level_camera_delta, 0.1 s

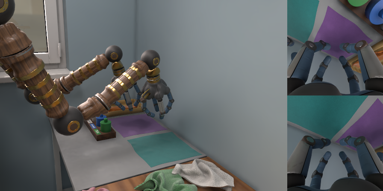R 89 428 1118, 20 94 27, -26 -21 94, 45, tips 0 -32 179, 32 0 179, 0 32 179, -32 0 179. L -61 430 1209, 26 95 16, -93 29 -21, 45, tips 0 32 179, 32 0 179, 0 -32 179, -32 0 179. Base. Camera 1341, 1 30 96, 100 -3 0

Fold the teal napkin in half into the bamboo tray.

R508507472498510502501t500501500i500500500m500501500r501500500 L518507485500510503499t500499500i500500500m500500500r500500500 B500500500
